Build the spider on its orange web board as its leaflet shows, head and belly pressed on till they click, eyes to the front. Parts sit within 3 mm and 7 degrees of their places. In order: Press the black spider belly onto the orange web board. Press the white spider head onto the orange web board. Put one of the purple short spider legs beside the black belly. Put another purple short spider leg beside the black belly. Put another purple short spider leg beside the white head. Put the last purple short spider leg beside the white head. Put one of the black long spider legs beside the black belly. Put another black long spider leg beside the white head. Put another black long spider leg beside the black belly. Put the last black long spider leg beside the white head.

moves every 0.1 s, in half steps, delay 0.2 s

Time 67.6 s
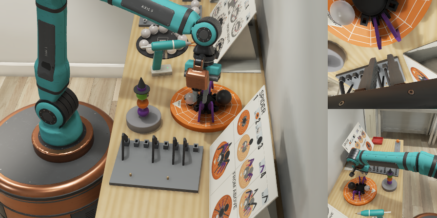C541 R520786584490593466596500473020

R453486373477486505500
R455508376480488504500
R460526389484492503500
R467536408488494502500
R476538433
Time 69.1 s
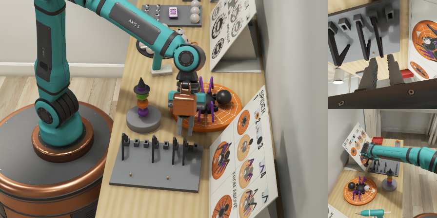C541 R507787546492583445599501486020

R495528493
R497538490
R497538490
R497530492
hold
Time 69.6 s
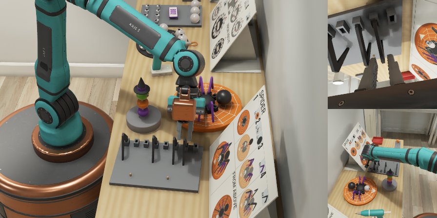C541 R507792545492583445599501486020

R498506498
hold
hold
hold
R498498502500498500480
hold
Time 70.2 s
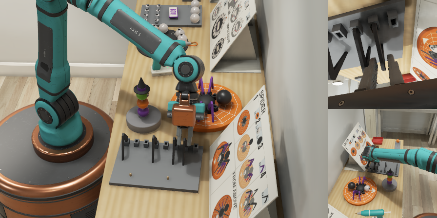C541 R507795544492583445599501486020

hold
hold
R498492502
R498482502
R499466504
R501452506500496500500
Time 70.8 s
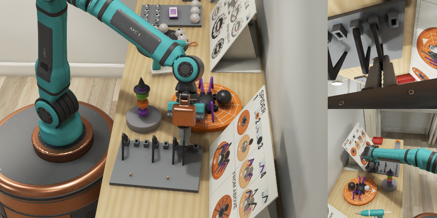C541 R507795544492583445599501487005

R506442515500484500500
R516436528498466500500
R522432542498450498500
R531430556498436498500
R535432567498426498500
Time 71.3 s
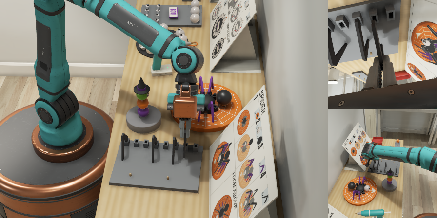C541 R508787546496583444600501494005

R538436573498422498500
R540442578498420498500
R543452584499420497500
R548460593499420497500
R549470600499420497500
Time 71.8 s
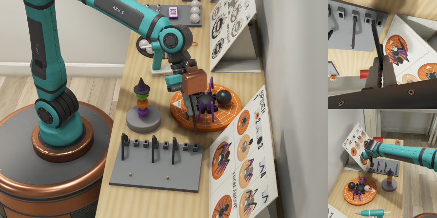C541 R515774558523582448591501542005

R551478607500420497500
R553484612500420497500
R552490613502418499500
R551494613502418499500
R550504611503418501500
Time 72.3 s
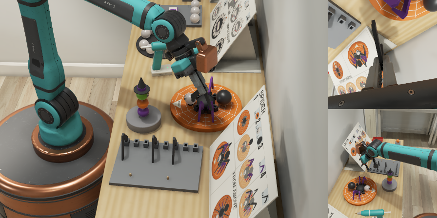C541 R525769578547582467555501583005

R546510607502420499500
R542522603502420501500
R540530598502420500500
R537540593502418502500
R533548587502418502500
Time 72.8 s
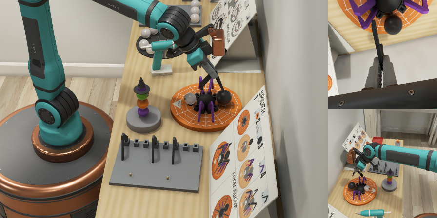C541 R535770599557582497503501600005

R529554581502422502500
R525558573502428501500
R520556559502440501500
R515550543502456501500
R508540527502472501500
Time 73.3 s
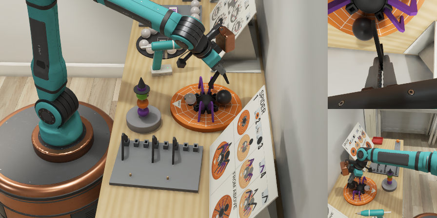C541 R542780616549583527450501587005

R503528515
R499516507
hold
R499502501500498500500
R499500501
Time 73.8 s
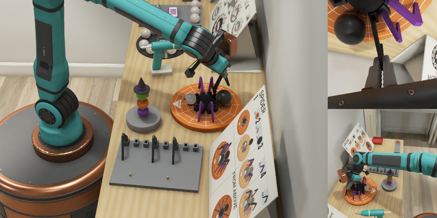C541 R544788622542583537434500575005

hold
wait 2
R499500501
R499504501
R499508501
R499510501
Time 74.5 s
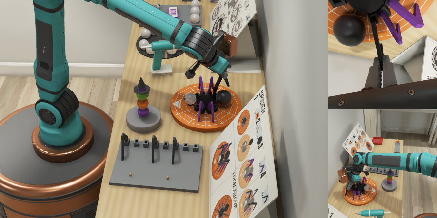C541 R544788622542583537433500574005

R499510501
R499512501
R499512501
R499512501
R499512501
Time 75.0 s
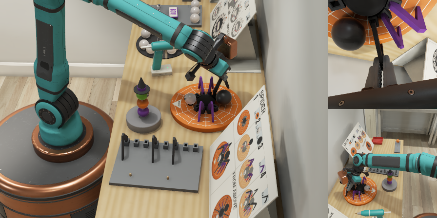C541 R544791622541583537433500574005

R499510501
hold
hold
hold
R499500501500500500515
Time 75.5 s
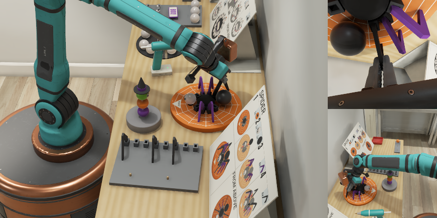C541 R544793622541583537433500574005

hold
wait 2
R497496500
R496488499
R493478496
R485468489
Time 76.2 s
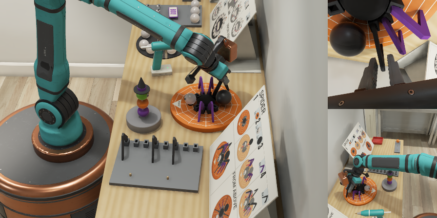C541 R544794622541583537433500574020

R473462479499498501500
R454458461497496503500
R433456445496492504500
R415456430493488505500
R402458417492486506500
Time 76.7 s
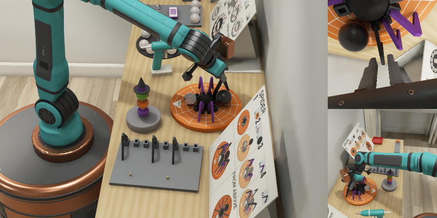C541 R540788619541583537432500574020

R394462411492484509500
R390464409490482510500
R386468409490478510500
R383472409488472511500
R381480409486466512500
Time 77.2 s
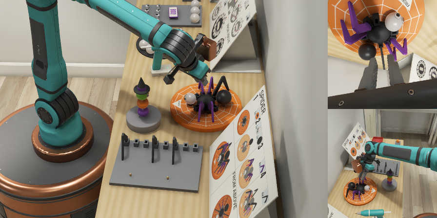C541 R522780603534587537426501567020

R380484411483462514500
R380492414476464515500
R382498414468466518500
R387506417464470518500
R393512417461472520500
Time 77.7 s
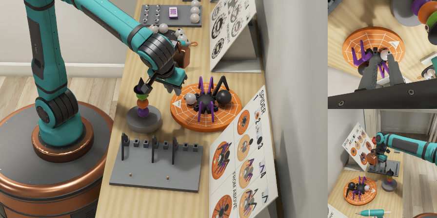C541 R498777584520592534413501549020

R398518419460472518500
R403524421457474517500
R404526424456474514500
R409526426457474511500
R419528433461478511500
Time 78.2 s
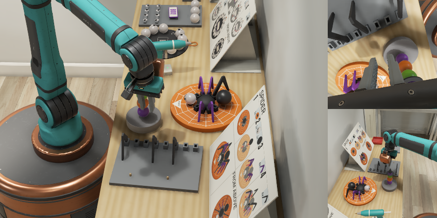C541 R477780567504599511405501530020

R433526442467480508500
R451524459475486505500
R466520472482490503500
R482514487
hold
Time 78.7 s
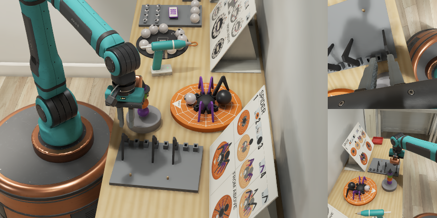C541 R462785554499599487401501516020

hold
hold
hold
R498504500
R498514498
R497530496
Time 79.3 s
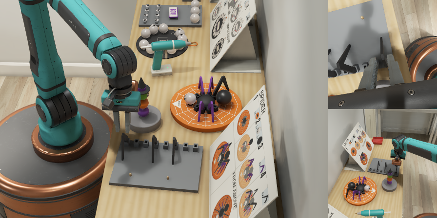C541 R460787553498599483401500513020

R497540496
R498540498
R498532500
R498518500
hold
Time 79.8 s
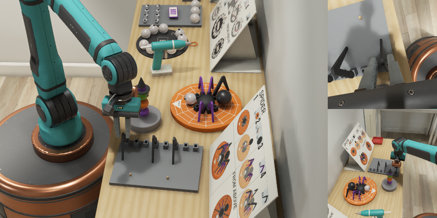C541 R460793552498599483401500513020

hold
hold
hold
R498498502500502500480
hold
hold
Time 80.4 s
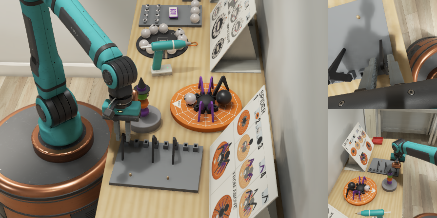C541 R460796551498599483401500513020

hold
R498492502
R498484502
R498470502
R500454502498502500500
R509440507494512501500
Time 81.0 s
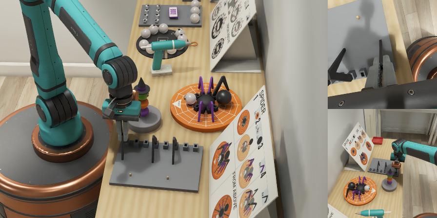C541 R460795552498599483401500514005

R520430515488528502500
R534424525483544505500
R546422533481558506500
R555428543481566507500
R562438552482572509500
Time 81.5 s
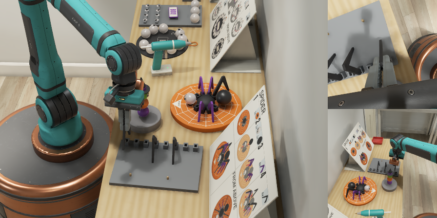C541 R462784553494598479404500526005

R567452561486574509500
R571466571491576508500
R575478581495576506500
R577488590497576503500
R574496598500576500500
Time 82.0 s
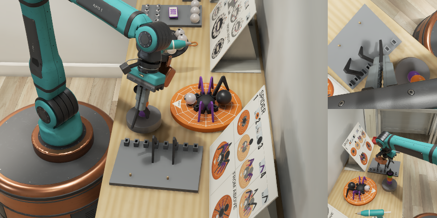C541 R475773563477594475427500569005

R572500603501576498500
R568500605502578496500
R565500606504578495500
R561502607504578493500
R557504607503576492500
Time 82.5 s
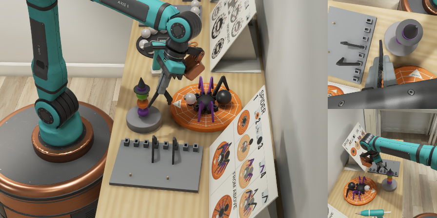C541 R490771582466593489472501596005

R555510606501576490500
R554516604499576488500
R551526600498576486500
R551538594496576485500
R548548587494572483500
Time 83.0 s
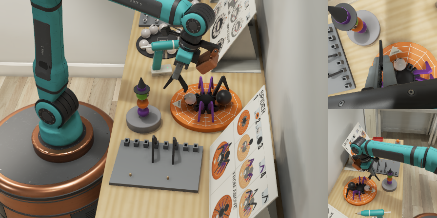C541 R502773603470595506525501597005

R544556579492566484500
R535554563493554485500
R523552543494538489500
R513540526496524493500
R506528511
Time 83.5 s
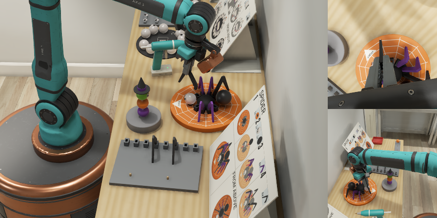C541 R512782620484598513567501574005

hold
R499508501
hold
hold
R499498501
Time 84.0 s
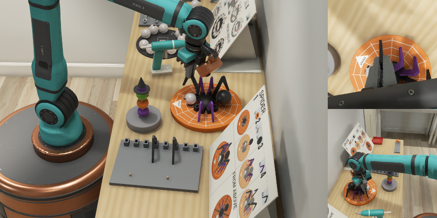C541 R514788623488599512574501567005

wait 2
R499500501
R499502501501500501500
R499506501
R499508501501502501500
R499510501
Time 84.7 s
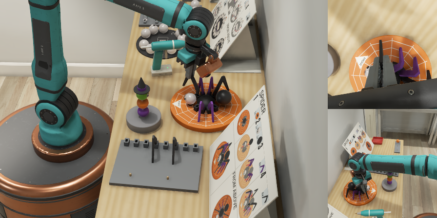C541 R514789623488598513574501567005

R499512501
R499512501
R497514500
R497514503
R497512503
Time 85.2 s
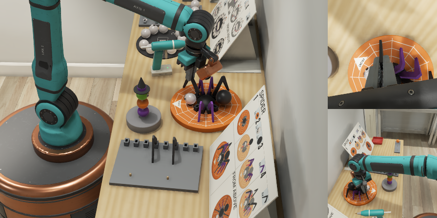C541 R514792623488598513575501566005

R497508503
hold
hold
hold
R499498501500500500500
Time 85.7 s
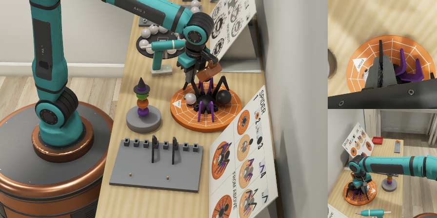C541 R514794623488598513575501566005

hold
hold
hold
R499498501500500500515
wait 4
R497490500
R499482499
R501464493498500496500
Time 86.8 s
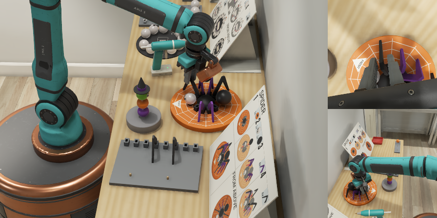C541 R514794623488598513575501566020

R503448484494502492500
R505436464481508483500
R506430442467516474500
R503432413456524468500
R496440388450530464500
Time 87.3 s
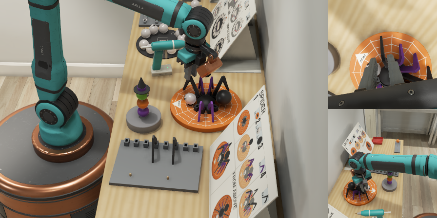C541 R515787621492599509576500565020

R485452368448534466500
R476466356450538470500
R467478349454540476500
R461490348458544481500
R458502349464548487500
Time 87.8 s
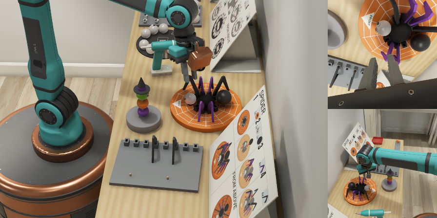C541 R514776599512597477587500548020

R457516353471552492500
R457530357476556496500
R457540361480558499500
R460544377484552499500
R465544396486544501500
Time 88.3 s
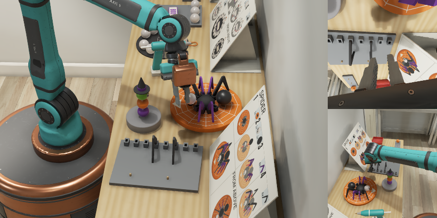C541 R506777569508588452599500517020

R475538426490532500500
R482530451494520500500
R490520475496512500500
hold
hold
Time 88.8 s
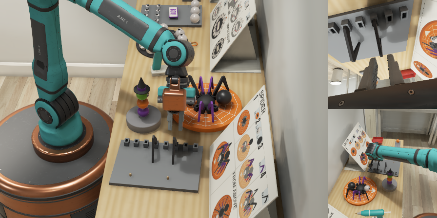C541 R500786549494583445599500489020

hold
hold
R498504498
R497512496
R497528490
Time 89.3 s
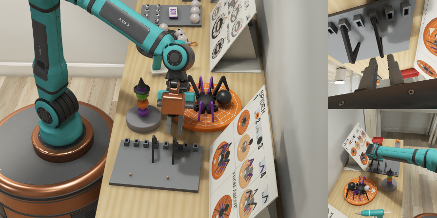C541 R499787548492583445599500486020

R496538488500498500500
R496538488
R497530492
R497516496
hold
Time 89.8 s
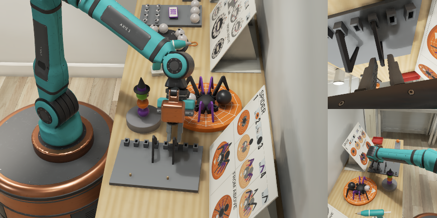C541 R499794545492583445599500487020

hold
hold
hold
R498498502500500500480
hold
hold
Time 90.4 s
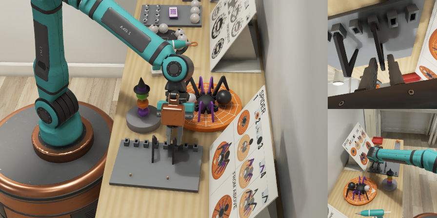C541 R499795545492583445599500487020

hold
R498492502
R498484502
R501470504
R501456504
R510444513500492500500
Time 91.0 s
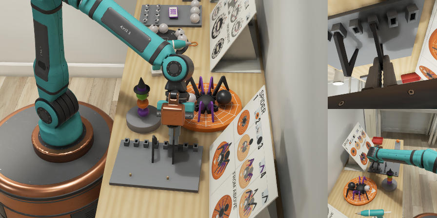C541 R499795545492583445599500487005

R522436527500482500500
R538432548500472500500
R552428563500462500500
R564432577500456500500
R574440588500452498500
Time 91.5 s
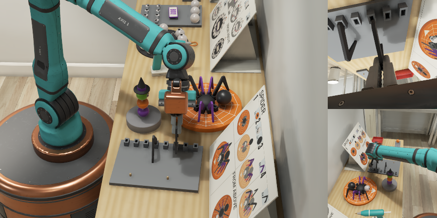C541 R502785548496583444600501494005

R582452595500450498500
R589468604502450498500
R592482610504450499500
R594498611504452499500
R591514604504452499500
